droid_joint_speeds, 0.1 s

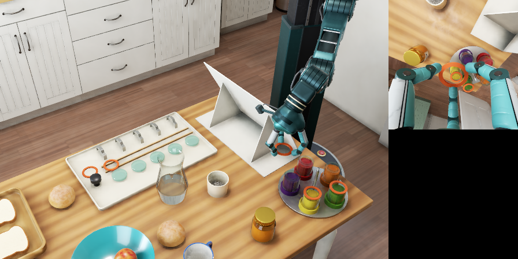R joints 33 68 56 -22 -91 -151, 578 -373 240, 0 0 -100, -35 93 0, 52, tips 0 -34 152, 30 17 152, -30 17 152. Torso joints 559. Base. Camera 1492 -835 1155, -75 15 -65, 19 98 0

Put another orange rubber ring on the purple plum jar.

[-0.01, 0.00, 0.01, -0.01, -0.01, 0.00, 0.75, 0.000, 0.000, 0.000, 0.017, 0.006, 0.007, -0.013, 0.006, 0.007, 0.000, -0.099, -0.001, 0.31]
